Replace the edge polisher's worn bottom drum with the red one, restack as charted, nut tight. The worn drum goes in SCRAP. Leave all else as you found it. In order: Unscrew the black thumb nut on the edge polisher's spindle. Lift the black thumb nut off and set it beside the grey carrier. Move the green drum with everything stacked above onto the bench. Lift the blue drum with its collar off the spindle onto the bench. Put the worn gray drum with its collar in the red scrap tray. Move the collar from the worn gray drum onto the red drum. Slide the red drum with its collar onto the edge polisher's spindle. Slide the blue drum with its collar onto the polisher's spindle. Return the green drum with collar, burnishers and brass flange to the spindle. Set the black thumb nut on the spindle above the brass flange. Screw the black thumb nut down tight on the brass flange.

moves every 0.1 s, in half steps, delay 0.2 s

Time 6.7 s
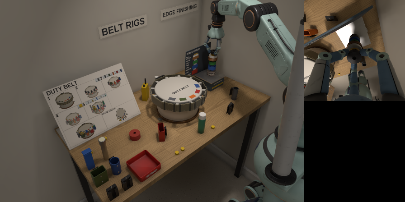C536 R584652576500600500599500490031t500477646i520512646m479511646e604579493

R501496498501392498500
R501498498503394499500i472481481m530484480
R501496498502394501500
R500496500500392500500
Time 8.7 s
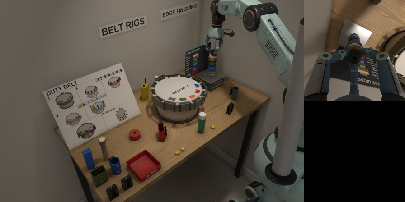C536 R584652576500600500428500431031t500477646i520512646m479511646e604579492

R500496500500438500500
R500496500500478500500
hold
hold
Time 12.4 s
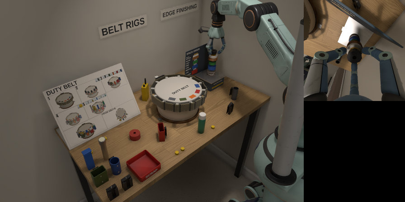C536 R584652576500600500593500537045t500470646i526515646m473515646e604579492

R500500500500604500500
R500500500500604500500
R500500500500604500500
R500500500500582500500
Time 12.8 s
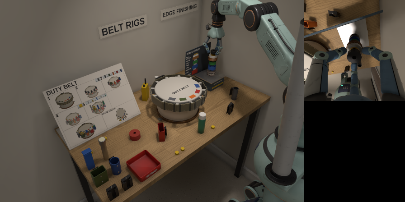C536 R584652576500600500595500469045t500470646i526515646m473515646e604579492

R500500500500540500500
hold
hold
Rt500505500i496498500m504498500
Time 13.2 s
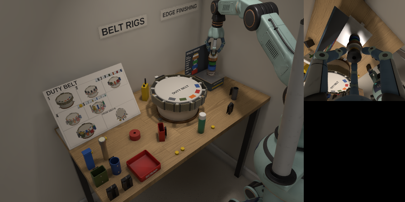C536 R584652576500600500571500429045t500470646i526515646m473515646e604578492

hold
Rt500505500i496498500m504498500
Rt500505500i496498500m504498500
Rt500499500i496498500m504498500
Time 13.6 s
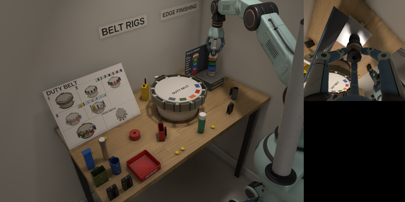C536 R584652576500600500571500429037t500474647i523513646m477513646e604578492

R500500500t500499500i496497500m504498500
Rt500504499i497498499m503498499
Rt500510497i490494496m509495496
Rt500515495i484491492m516491492
Rt500514494i483491491m516491491
R500500500500494500500m516491492
R500500500500456500500
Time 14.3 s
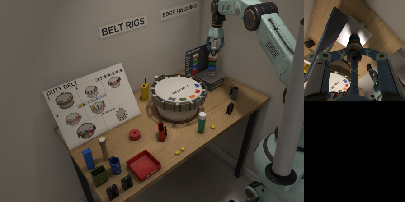C536 R584652576500600500571500429031t500476647i520512646m480512646e604579492

R500498500500416500500
R500498500500398500500i485490492
R500498500500396500500
R500498500500394500500
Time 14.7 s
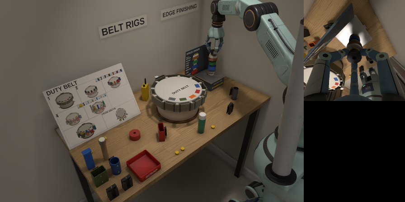C536 R584652576500600500597500474031t500476646i520512646m479512646e604579492

R500498500500396500500
R501498498501396498500
R501498498503396499500
R500498500500394500500
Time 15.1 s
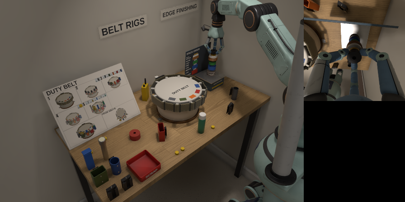C536 R584652576500600500591500541031t500476646i520512646m479512646e604579493

R500498500500396500500
R500498500500394500500
R501498498500396500500m517493492
R501498498500396500500
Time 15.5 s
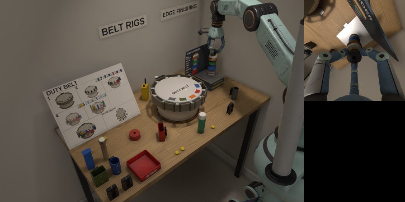C536 R584651576500600500524500597031t500476646i520512646m479512646e604579493

R500498500500394500500
R500498500502394501500
R500498500502396501500
R500498500501394498500
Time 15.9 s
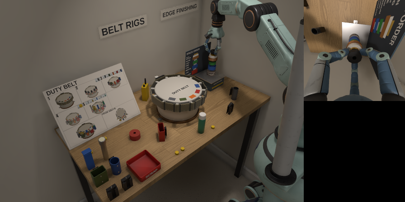C536 R584651576500600500448500585031t500477646i520512646m480513646e604579492

R500498500501394498500
R500498500500396500500
R500498500500394500500
R500498500502394501500
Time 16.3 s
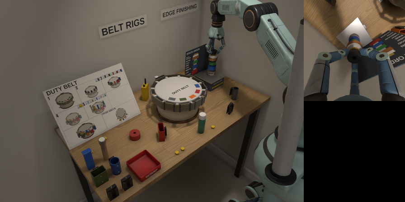C536 R584651576500600500405500532031t500477646i520512646m480513646e604579493

R500498500502396501500
R500496500501396498500
R500496500501396498500
R500498500500394500500
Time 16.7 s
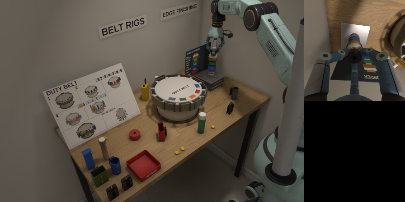C536 R584651576500600500411500455031t500477646i520512646m480513646e604579492

R500496500500402500500
R500496500502438501500
hold
R501498498500498500500
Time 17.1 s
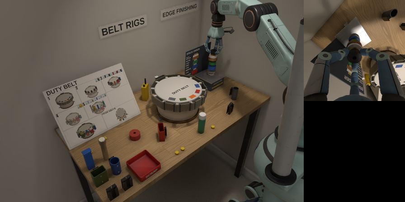C536 R584651576500600500464500407031t500477646i520512646m480513646e604579492

hold
Rt500509496i487493494m512494494
Rt500503499i496498499m504498499
Rt500499500i501501500m499501500
R500498500t500497500i503502500m498502500
R500498500t500495500i504502500m496503500
hold
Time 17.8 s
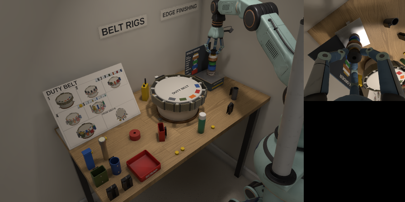C536 R584651576500600500467500406036t500474646i522513647m478514647e604579492

Ri503501500
Ri502501500m498500500
R500500500500506500500
R500500500500544500500t500499500
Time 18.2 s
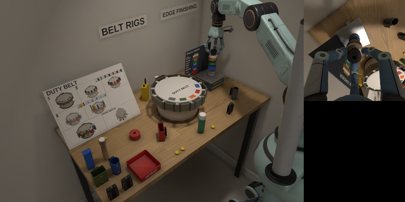C536 R584651576500600500467500406043t500470646i525515647m475516647e604579492

R500500500500584500500
R500500500500600500500
R500500500500604500500
R500500500499606502500
